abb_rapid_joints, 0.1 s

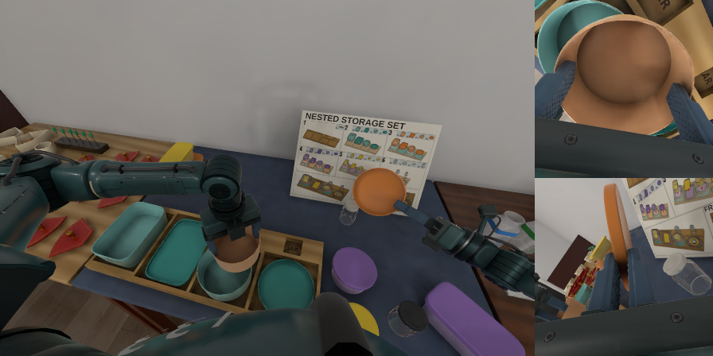R joints 45 62 -77 89 23 37 77, 525 -208 180, 57 82 0, 65 -45 -62, 10. L joints 66 48 -82 124 70 -90 115, 353 164 134, 1 0 -100, 65 -76 1, 92. Torso joints 421. Base. Head 15 43. Camera 109 21 594, 71 19 -68, 25 -97 0
T_ROB_R: MoveAbsJ [45.0,62.1,-77.3,89.1,23.4,36.6,77.1], vmax, fine, tool0;
T_ROB_R: g_MoveTo 9.8;
T_ROB_L: MoveAbsJ [65.6,48.3,-81.9,124.1,70.2,-90.3,114.9], vmax, fine, tool0;
T_ROB_L: g_MoveTo 91.6;
Set_torso [420.5];
Set_base [0.0,0.0,0.0];
Set_head [14.8,43.1];

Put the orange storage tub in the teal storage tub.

T_ROB_R: MoveAbsJ [48.6,61.9,-82.7,88.1,27.0,38.3,98.7], vmax, fine, tool0;
T_ROB_R: g_MoveTo 0.0;
T_ROB_L: MoveAbsJ [63.6,54.0,-82.8,129.7,68.9,-88.7,110.9], vmax, fine, tool0;
T_ROB_L: g_MoveTo 100.9;
Set_base [-0.2,-0.1,0.0];
